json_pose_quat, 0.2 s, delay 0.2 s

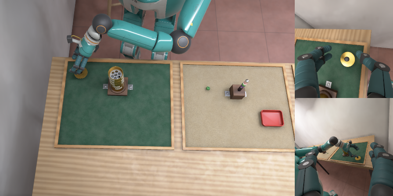R 250 -360 314, 72 69 -7, 63 -70 -33, 126, tips 0 -75 146, 12 74 147, -12 74 147. L 480 -202 86, 41 -47 -78, -90 -35 -27, 61, tips 0 40 145, 12 -38 147, -12 -38 147. Base. Camera 928 184 1122, -34 -5 -94, -25 97 3
{"right": {"position": [0.250, -0.360, 0.314], "rotation": [0.357, -0.716, -0.154, -0.580], "gripper": 0.126, "thumb": [0.000, -0.075, 0.146], "index": [0.012, 0.074, 0.147], "middle": [-0.012, 0.074, 0.147]}, "left": {"position": [0.480, -0.202, 0.086], "rotation": [0.068, 0.754, -0.567, 0.324], "gripper": 0.061, "thumb": [0.000, 0.040, 0.145], "index": [0.012, -0.038, 0.147], "middle": [-0.012, -0.038, 0.147]}, "base": [0.000, 0.000, 0.000]}

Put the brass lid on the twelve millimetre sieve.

{"left": {"position": [0.478, -0.193, 0.056], "rotation": [0.064, 0.755, -0.569, 0.321], "gripper": 0.029, "thumb": [0.000, 0.024, 0.145], "index": [0.012, -0.023, 0.147], "middle": [-0.012, -0.024, 0.147]}}
